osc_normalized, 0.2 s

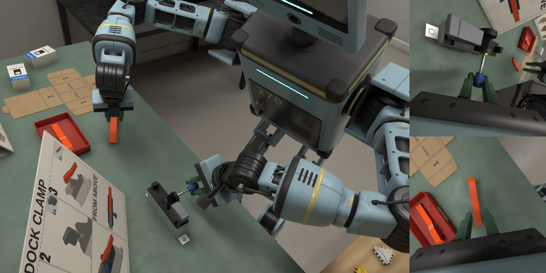R 480 -361 77, -17 -28 -94, -83 55 -2, 26. L 495 -4 88, 6 -62 -78, -14 -78 61, 20. Base. Camera 910 318 772, -58 -43 -69, -68 73 11

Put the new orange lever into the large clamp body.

[0.058, 0.012, 0.000, 0.011, 0.015, -0.093, 0.10, 0.000, 0.000, 0.000, 0.000, 0.000, 0.000, 1.00, 0.000, 0.000, 0.000]
